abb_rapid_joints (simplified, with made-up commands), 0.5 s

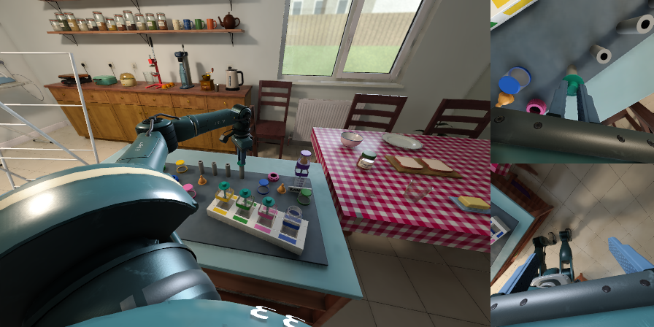R joints -17 142 43 86 -41 104 -150, 393 -276 476, 0 0 -100, 0 -100 0, 110. L joints 77 65 -78 68 -95 88 -15, 497 510 110, 0 0 -100, 31 95 0, 17. Torso joints 387. Base. Head 46 36. Camera 90 63 531, 56 58 -59, 72 -69 0
T_ROB_R: MoveAbsJ [-17.0,141.6,42.7,86.3,-40.7,103.6,-149.6], v10, fine, tool0;
T_ROB_R: g_MoveTo 110.0;
T_ROB_L: MoveAbsJ [76.9,64.9,-78.4,67.7,-95.2,87.6,-15.4], v10, fine, tool0;
T_ROB_L: g_MoveTo 16.8;
Set_torso [387.3];
Set_base [0.0,0.0,0.0];
Set_head [46.1,36.1];

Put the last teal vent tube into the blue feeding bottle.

T_ROB_L: MoveAbsJ [85.6,65.8,-75.0,73.2,-95.2,99.9,-11.2], v200, fine, tool0;
T_ROB_L: g_MoveTo 13.9;
